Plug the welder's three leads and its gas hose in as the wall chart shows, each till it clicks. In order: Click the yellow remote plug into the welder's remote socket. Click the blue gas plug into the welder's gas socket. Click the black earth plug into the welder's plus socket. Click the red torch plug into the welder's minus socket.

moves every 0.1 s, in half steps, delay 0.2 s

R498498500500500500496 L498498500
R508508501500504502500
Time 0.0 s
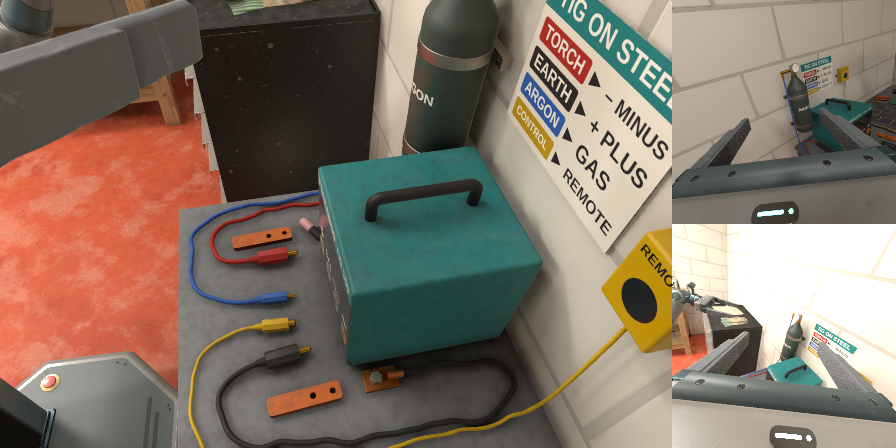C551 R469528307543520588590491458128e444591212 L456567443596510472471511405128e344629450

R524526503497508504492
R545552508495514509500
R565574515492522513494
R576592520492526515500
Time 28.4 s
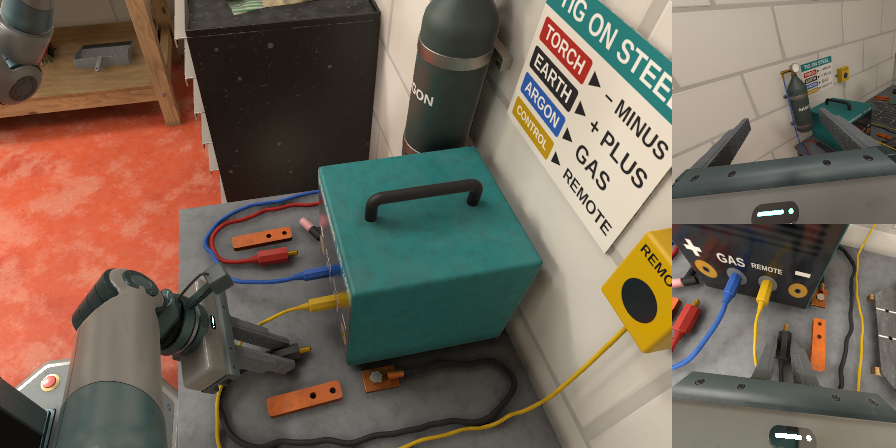C551 R484665324558580517529500404025e466571241 L456567443595510472471511405128e344629450

R498476498
R498452498
R500416500e511444493
R497398506e514432502
R495402536500504498500e522440535
R491426569e524460576
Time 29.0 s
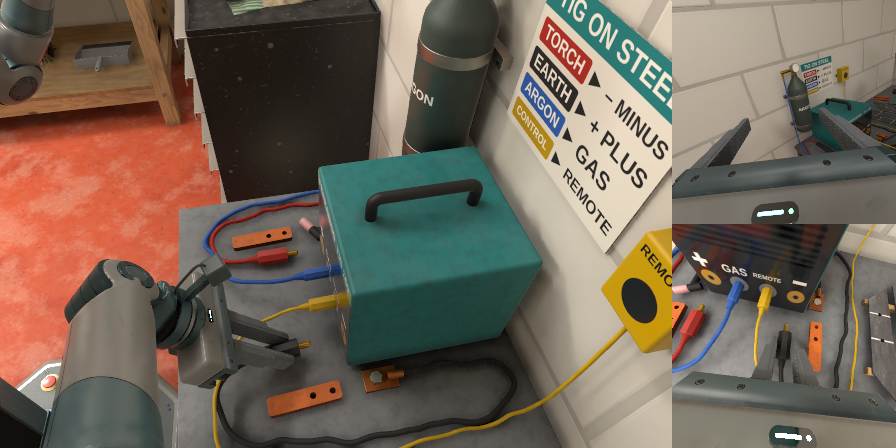C551 R484659324558580517529500404025e467567240 L456567443595510472471511405128e344629450

R489456601500508500500e523490612
R488478617500508500500e517508629
R485492625500508500500e510518637
R485498625500508498500e502522635
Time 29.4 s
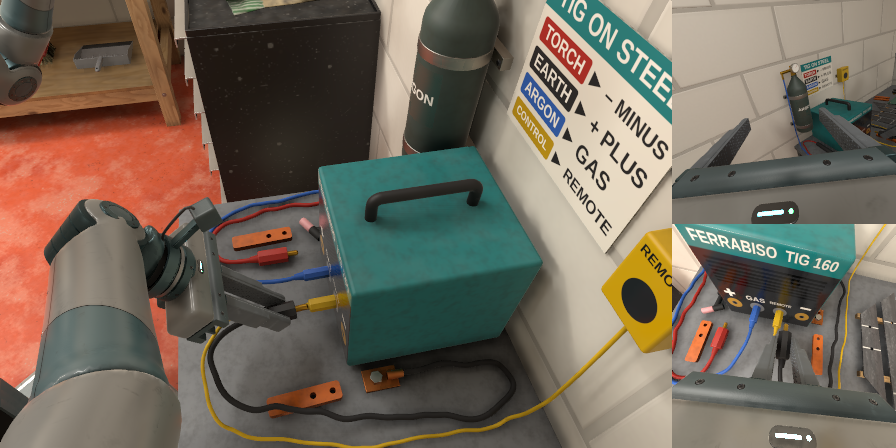C551 R483645336559579516526500403025e471560255 L456567443596510472471511405128e344629450

R489510616e494528624
R493524600502506500500e488532603
R501542569502504500500
R507548537
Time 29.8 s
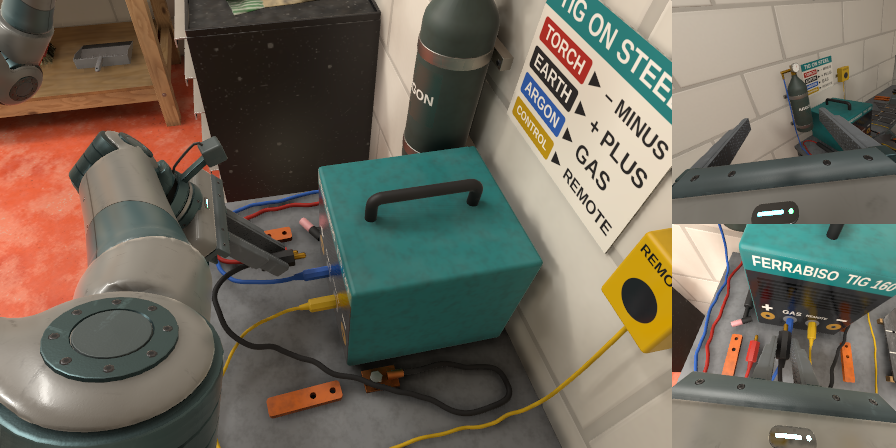C551 R481645355560579513522499402025e472563272 L456567443596510472471511405128e344629450

R509544511
R506530501
hold
R498506498
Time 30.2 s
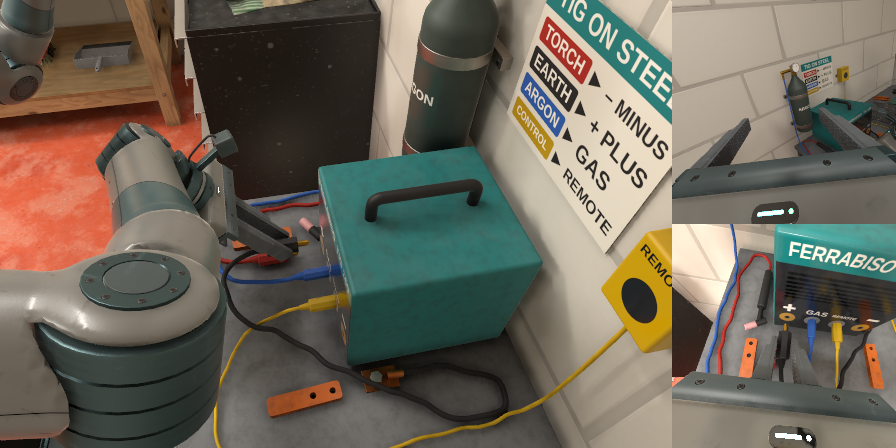C551 R482653364560579512520500402025e469569281 L456567443595510472471511405128e344629450

hold
hold
hold
hold
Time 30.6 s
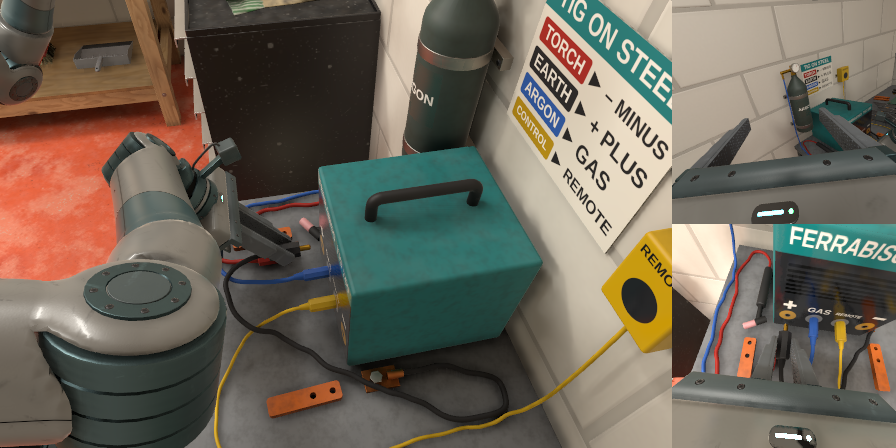C551 R482655364560579512520500402025e469570281 L456567443595510472471511405128e344629450

R510496499
R524496501
R530494502
R530496502
R526496503
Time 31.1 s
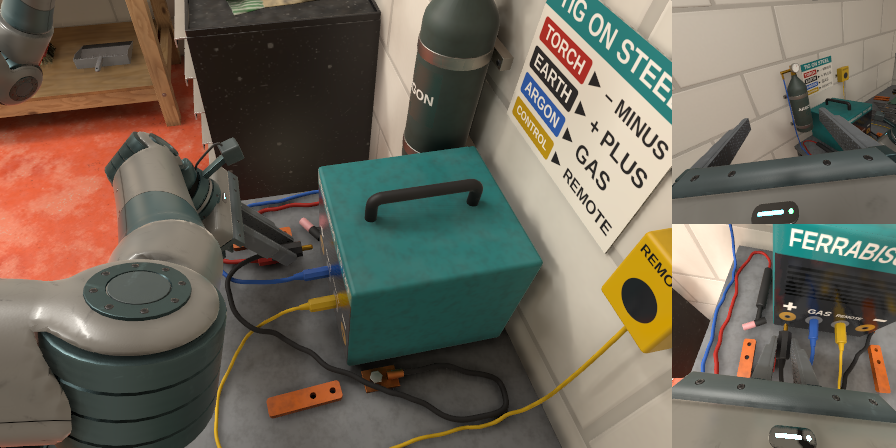C551 R485655364560579512520500402025e469570281 L456567443595510472471511405128e344629450

R526498503
R530498502e501492504
R532500502e502492502
R536500501501500496500e502492502
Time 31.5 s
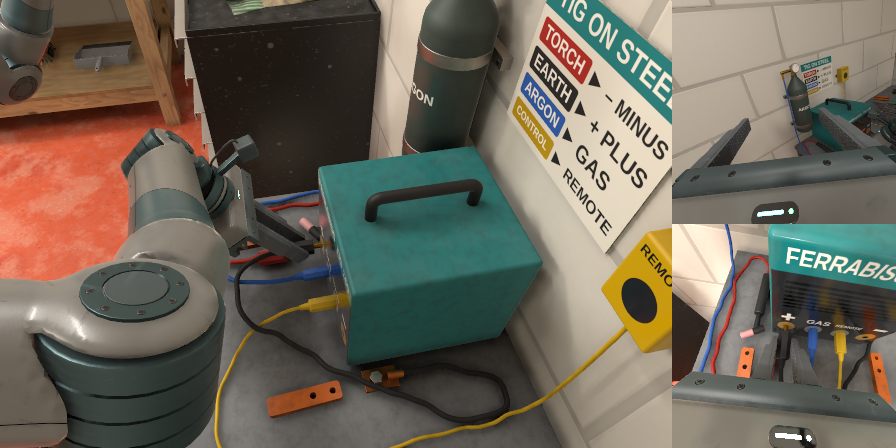C551 R489654365560579512520500402025e469569281 L455566443596510472471511405128e344629450

R538500499
R544502500501502494500
R544502500501502494500
R542502500501502492500
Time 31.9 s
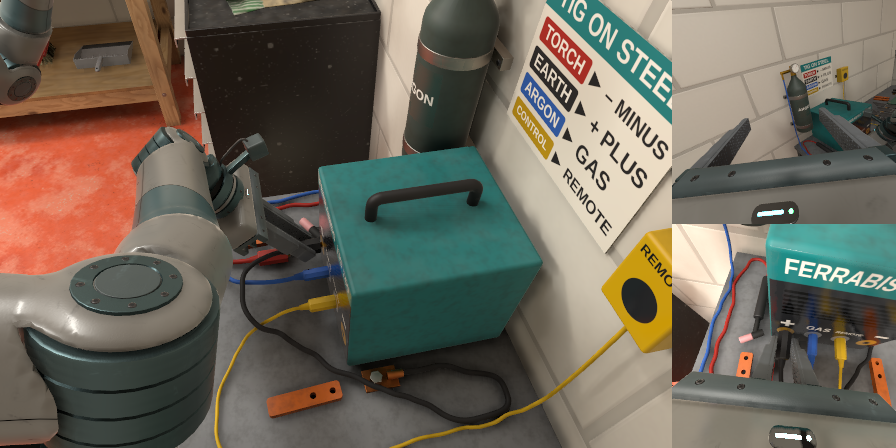C551 R492654366559580513521500402025e470568281 L455566443596510472471511405128e344629450

hold
hold
hold
R525500497501502494500
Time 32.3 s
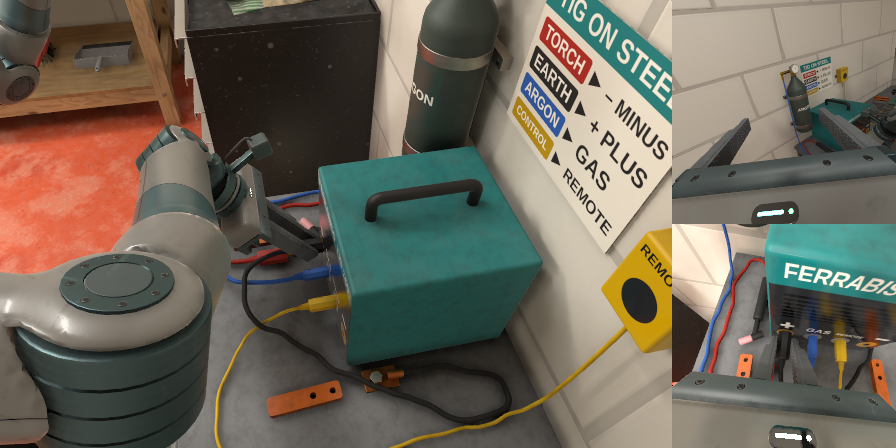C551 R492654366559580512521500402025e470568281 L454566443596510472471511405128e344629450

R509498495501500496500
R501498496500500498500
R495496495
R493496495500500500500
hold
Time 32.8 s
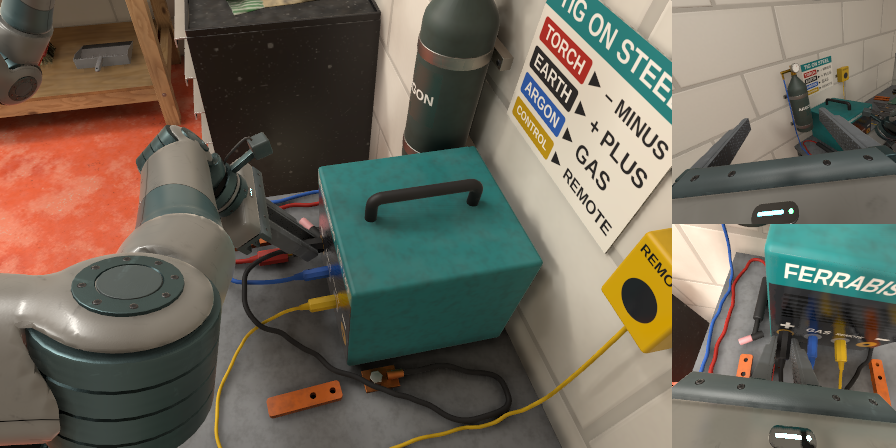C551 R492654366558580512521500402025e470568281 L456567443595510472471510405128e344629450

hold
hold
hold
hold
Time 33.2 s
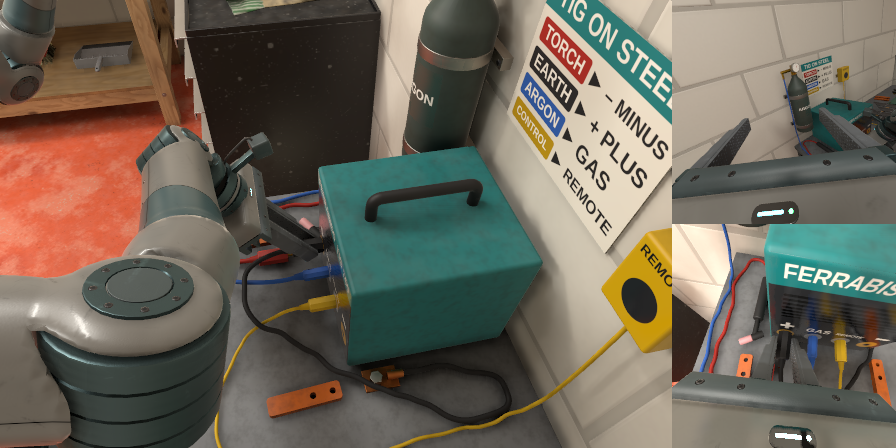C551 R492654366558580512521500402025e470568280 L456567443595510472471511405128e344629450

R498496498500500500518
R502496498
R502492498
R500488498
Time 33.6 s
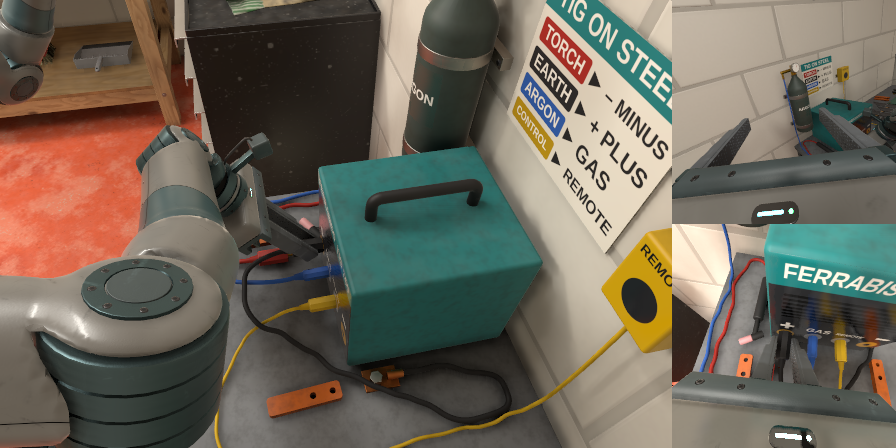C551 R492654366558580513521500402027e470568280 L456567443595510472471511405128e344629450

R490472497e504480503
R474454497500500500497e505472505
R443446503501500496500e504474519
R412454510501500490500e497492538
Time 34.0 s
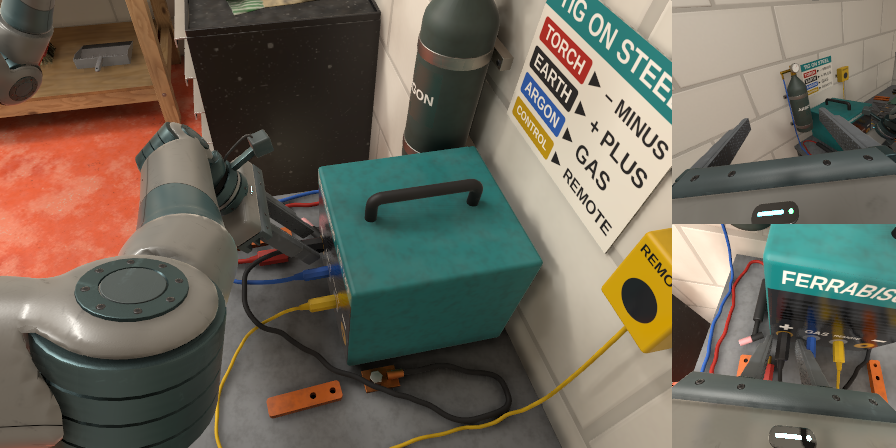C551 R491651366558580512521500402042e470565280 L456567443595510472471511405128e344629450

R388474521502500486500e485518565
R383494527502500486500e478534576
R400520525501500490500e475546569
R425536518501500494497
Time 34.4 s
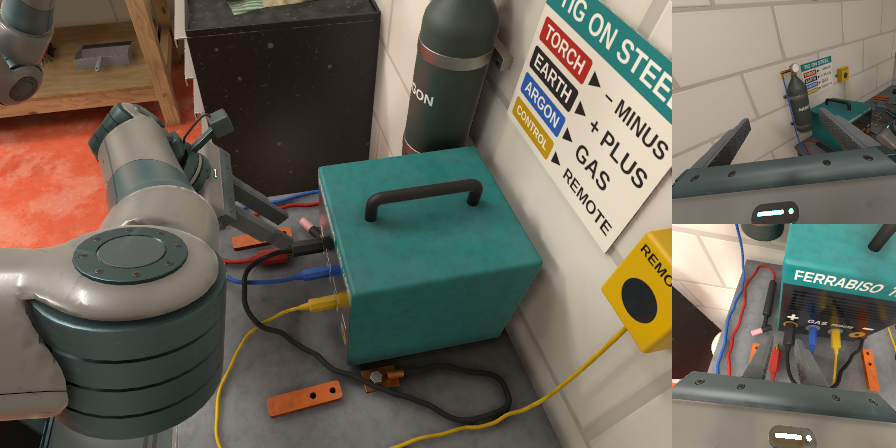C551 R480645367562578513521500402040e470565285 L456567443595510472471511405128e344629450

R452536510
R471528504
hold
hold
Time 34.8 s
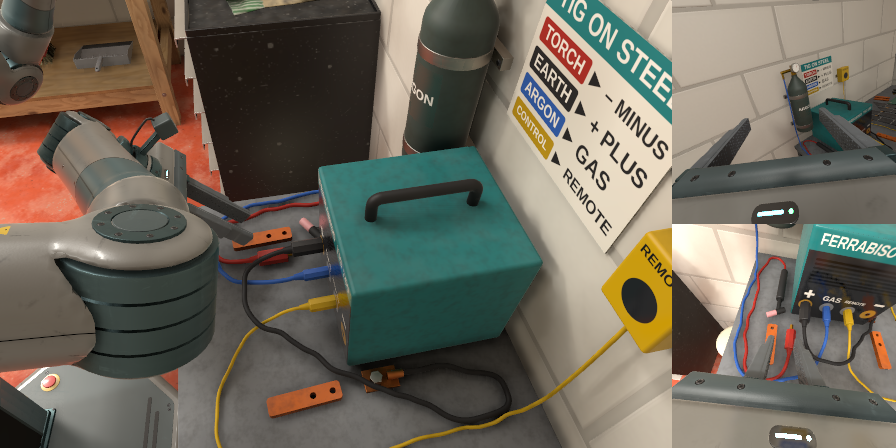C551 R465650372565575514521500402037e465573295 L456567443595510472471511405128e344629450

hold
hold
R514514500502500500503
R531528498502502500500
R542536485
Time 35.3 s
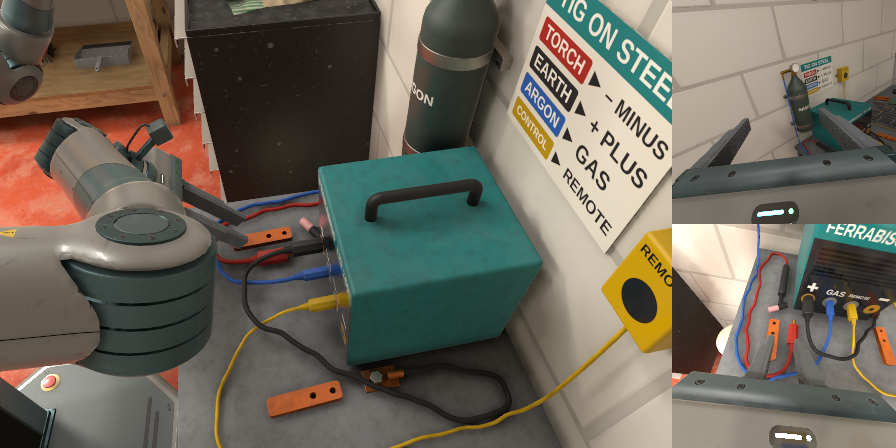C551 R464651372565575514521500402037e465574296 L456567443595510472471511405128e344629450

R544538474
R536540472
R523542479e499516480
R514538488e495516495
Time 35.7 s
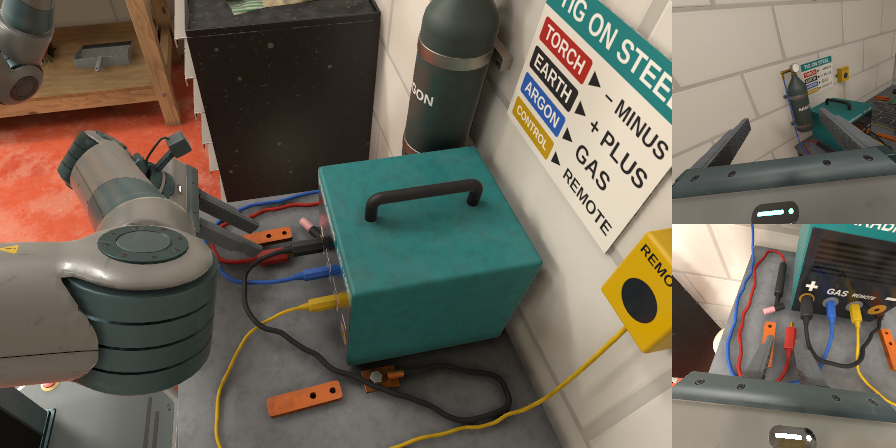C551 R470657370565575513520500402040e465576292 L456567443595510472471511405128e344629450

R509532493
R504524497
hold
hold
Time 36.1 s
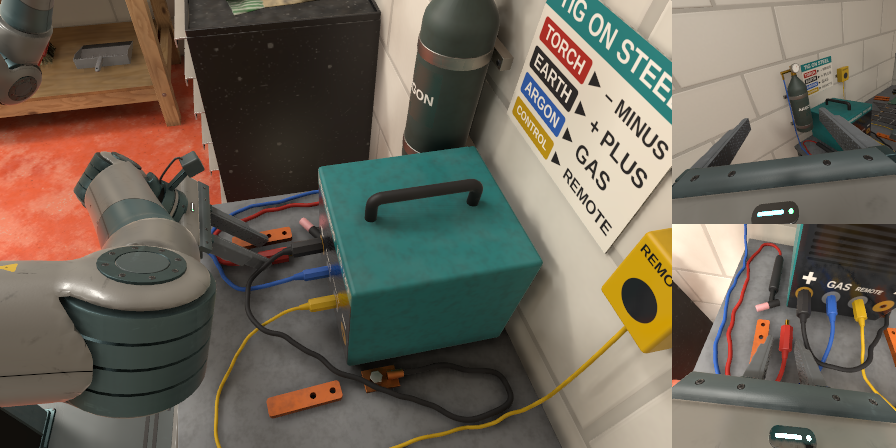C551 R473663369565574514520500402039e465579290 L455567443596510472471511405128e344629450

hold
R501500496502500500461
hold
R501500494
hold
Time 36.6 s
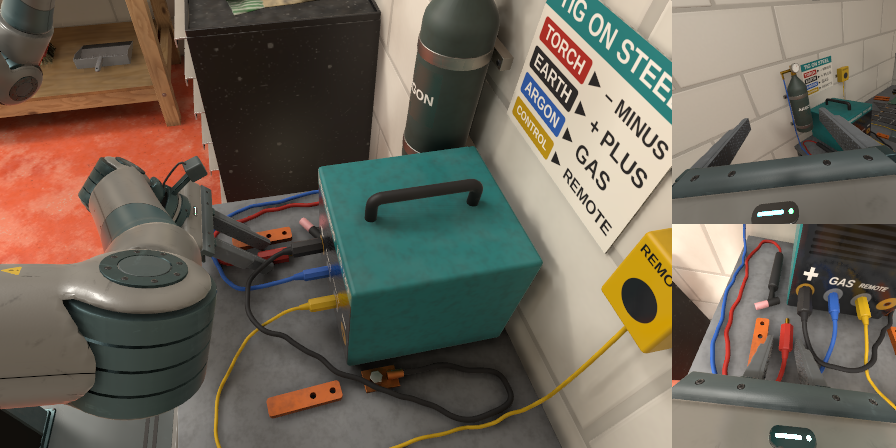C551 R473664369565574514520500402039e464580290 L456567443595510472471511405128e344629450

hold
hold
hold
hold
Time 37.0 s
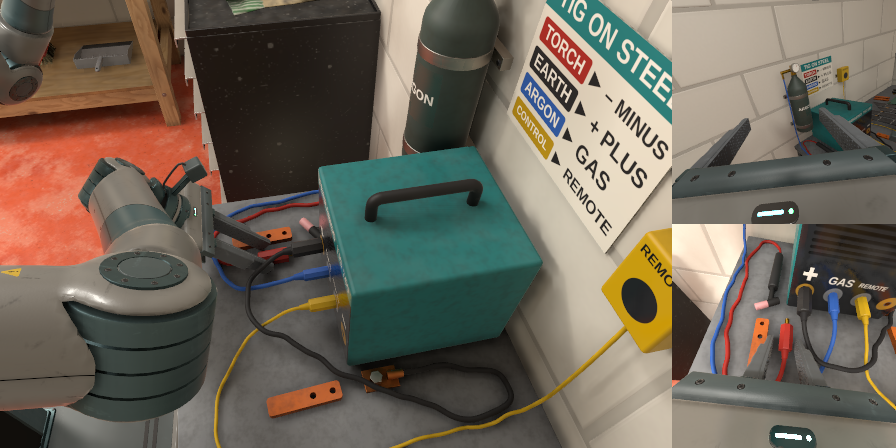C551 R473664368565574514520500402030e465580290 L456567443595510472471511405128e344629450

hold
hold
R485482504
R477460509
R472428512e508466517
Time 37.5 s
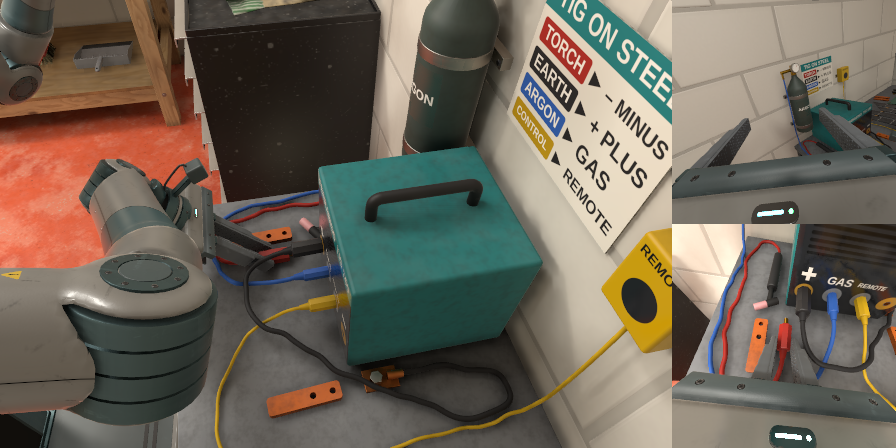C551 R473665368565574514520501402025e465580289 L456567443595510472471511405128e344629450

R479408503e515448510
R495402479e522440483
R509414447e527442449
R526442413e527450415
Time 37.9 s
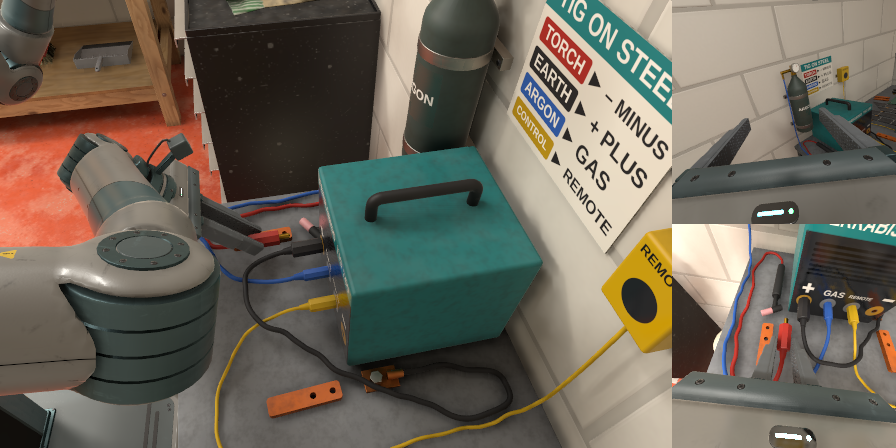C551 R470653369565574514520501402025e466575291 L456567443595510472471511405128e344629450

R535470390e522464394
R538490378e516472381
R539498376e511474374
R539500376e503474373
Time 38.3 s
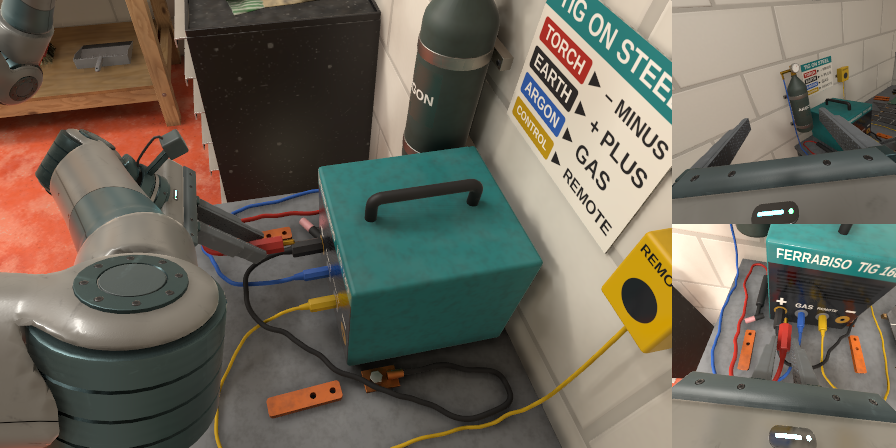C551 R474644355565574514520501402025e470566279 L456567443595510472471511405128e344629450

R540500378e497470374
R540512384e490478380
R536526400
R529542431
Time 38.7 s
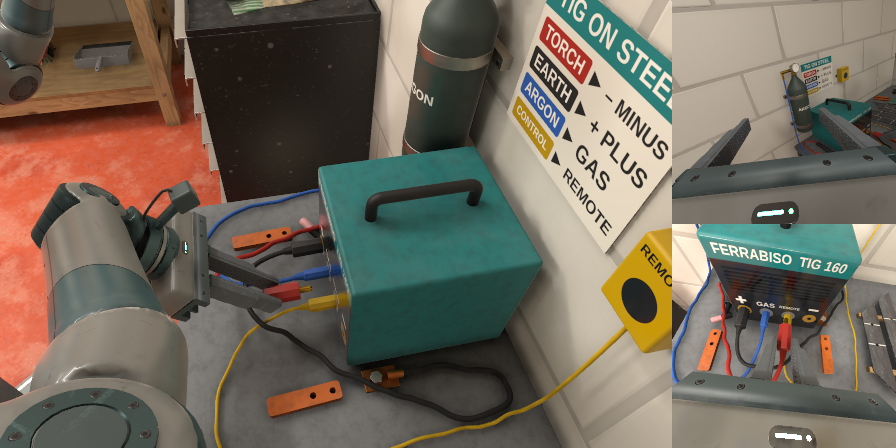C551 R481644335565574514520501402025e471562258 L456567443595510472471511405128e344629450

R521550464498500500500
R513544490
R506532499 L498498500
R502516500500500500500
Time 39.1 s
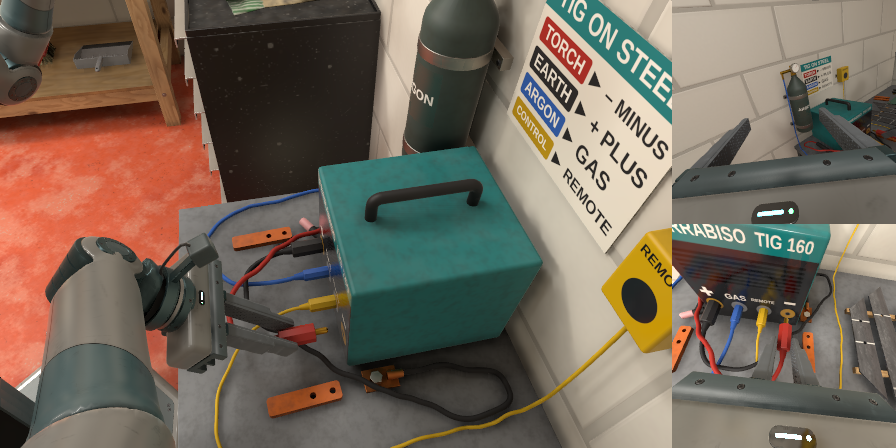C551 R486652324565574514520501402025e469563244 L456567443595510472471511405128e344629450

hold
R499500496
hold
hold
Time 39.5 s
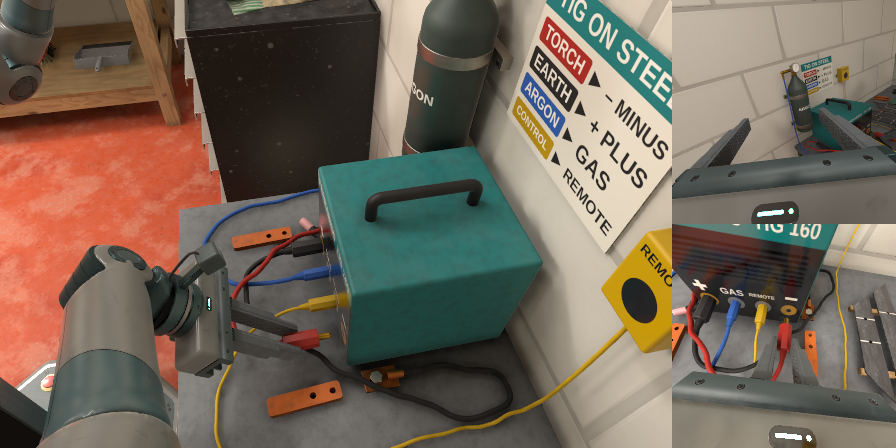C551 R487655325565575514520500402025e468566244 L456567443595510472471511405128e344629450

hold
R512496500e503488504
R524496501e505482507
R532496502e504484501
R532496502e502488498
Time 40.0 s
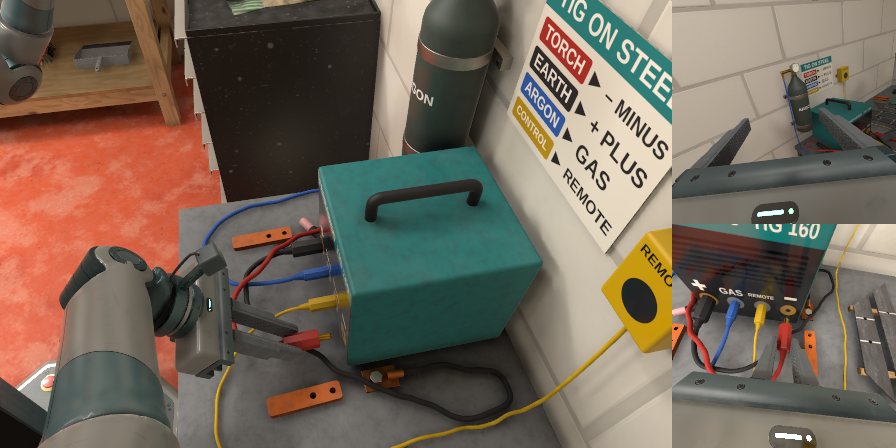C551 R488655324565575514520500402025e468565244 L456567443595510472471511405128e344629450

R532496502e502490500
R534496502
R546496504499500494500
R556498505501500490500
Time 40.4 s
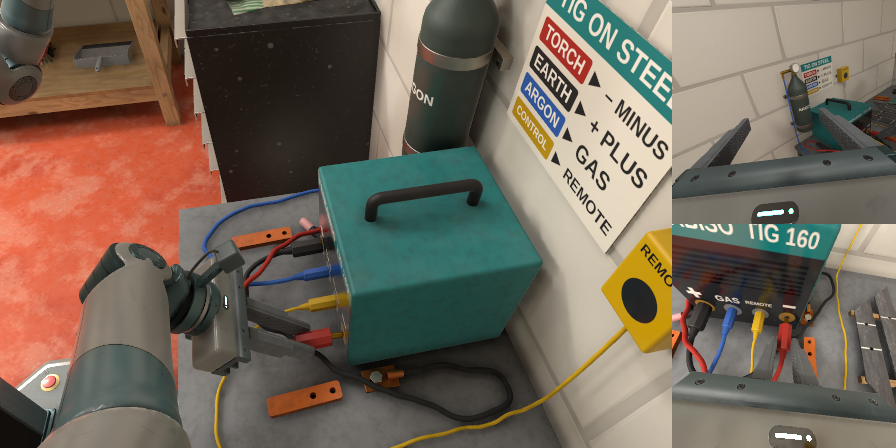C551 R492655325564576514520500402025e469563244 L455566443595510472471511405128e344629450

R564498504502500488500
R572498505
R570498505502502486500
hold
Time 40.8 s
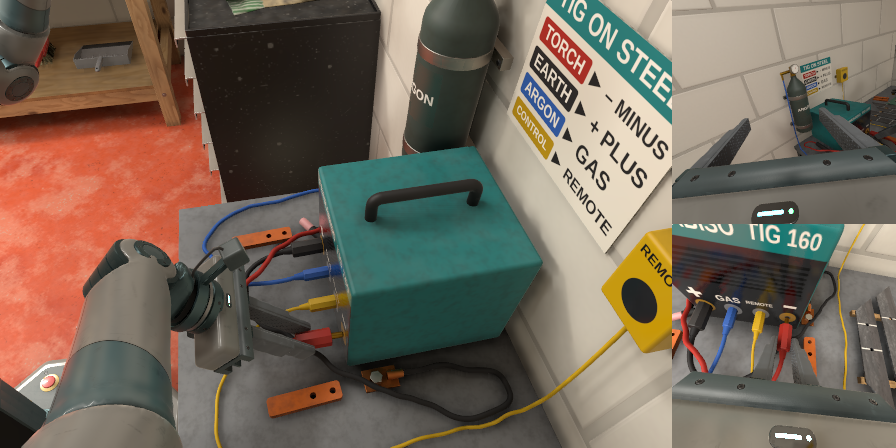C551 R492655325563577513521500402025e469562244 L454566443596510472471511405128e344629450

hold
hold
hold
hold
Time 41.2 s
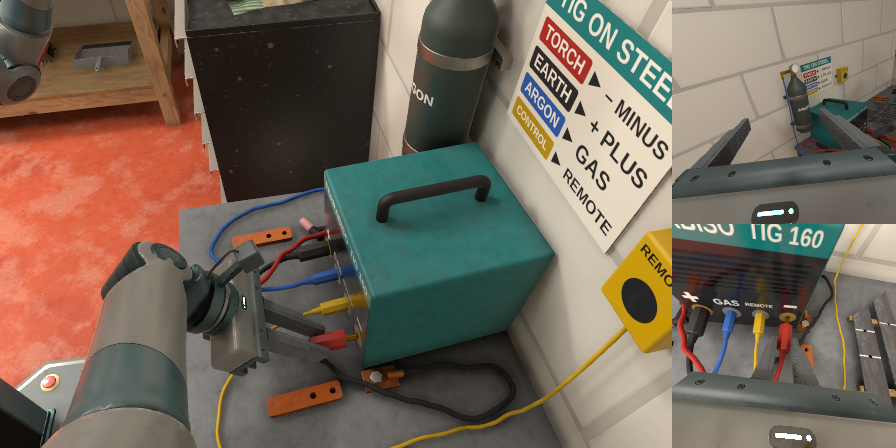C551 R497655325565575512519499402025e469563245 L455566443596510472471511405128e344629450

R522496505503498494500e502494502
R510496501501498496500e500498498
R500496500500498498500e500498498
R492496497500496498500e499498494
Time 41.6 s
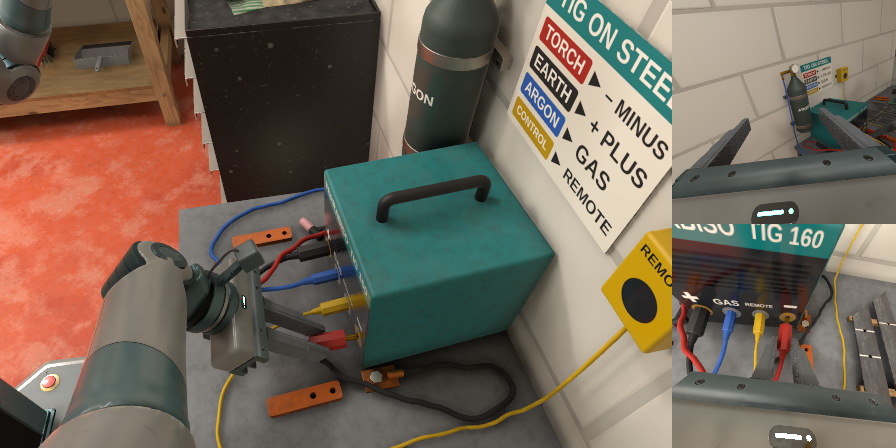C551 R497655325564575512519499402025e469562245 L455566443596510472471511405128e344629450

R487494492502492498500
R482494485502486498500
R482494483502488498500
R485494488
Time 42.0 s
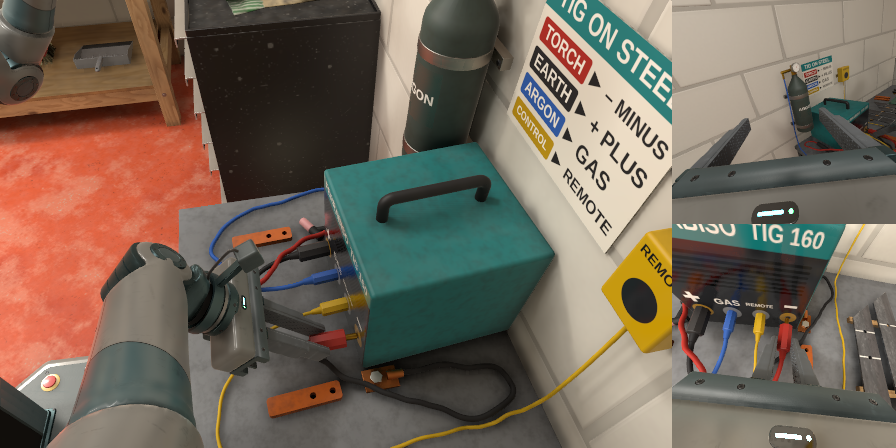C551 R497655325565575513521499402025e469561244 L456567443596510472471510405128e344629450

hold
R496498497500498500500
hold
hold
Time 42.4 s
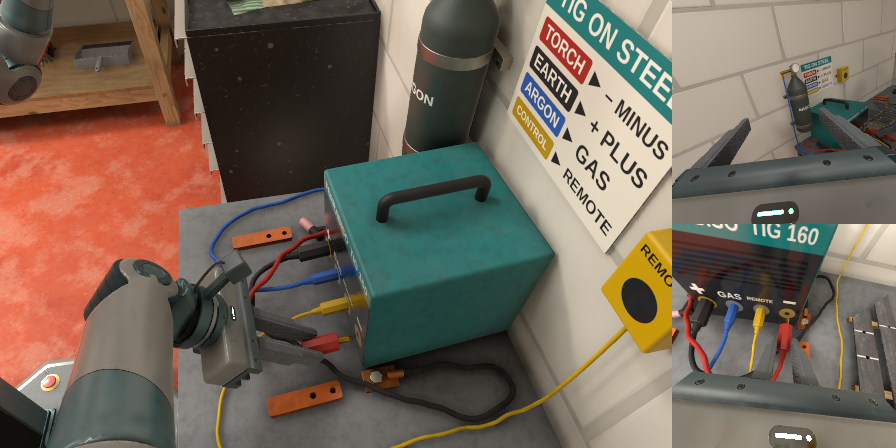C551 R494654323564574517526500403025e468561240 L456566443596510472471511405128e344629450

hold
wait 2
R504498501
R510498501500498500500
R516498504
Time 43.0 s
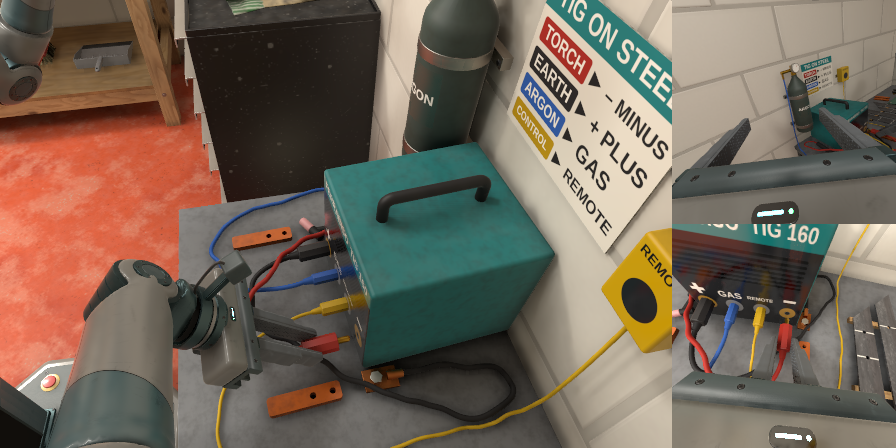C551 R494654323564575518527500404025e468561239 L456567443595510472471511405128e344629450

R518498502
R518498502
R516498502
hold
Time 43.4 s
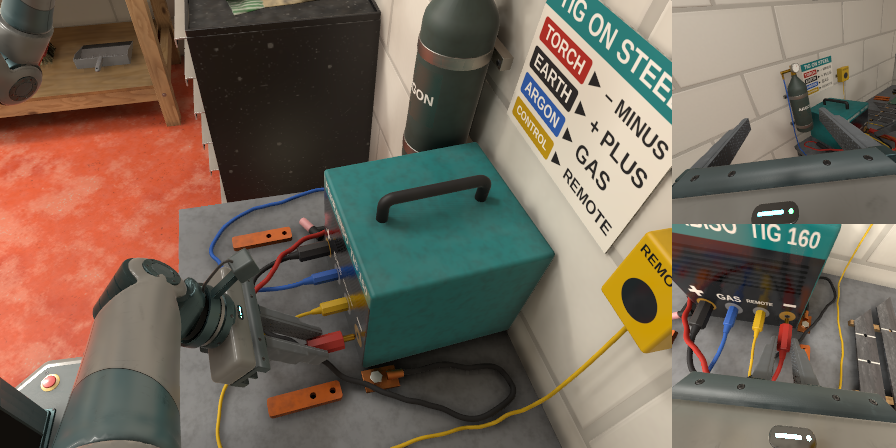C551 R497655323564575518527500404025e468560240 L456567443595510472471511405128e344629450

hold
hold
R510498501500500498500e503496508
R520498505500502498500e505494511
R529498506501502496500e505494511
